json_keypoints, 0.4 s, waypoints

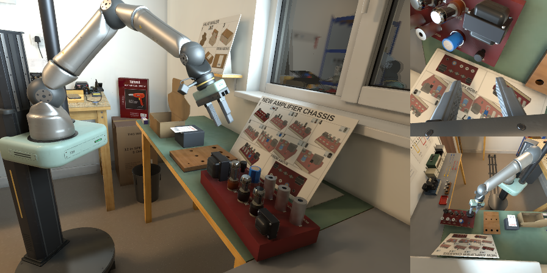R 689 55 221, 50 4 -87, -77 48 -42, 45. Base. Camera 818 -646 411, -24 91 -33, 96 28 6
{"arm": {"points": [629.1, 49.6, 325.3, 713.9, 39.0, 235.0, 663.8, 70.0, 207.7]}, "base": [0.0, 0.0, 0.000]}

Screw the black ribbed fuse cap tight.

{"done": true}
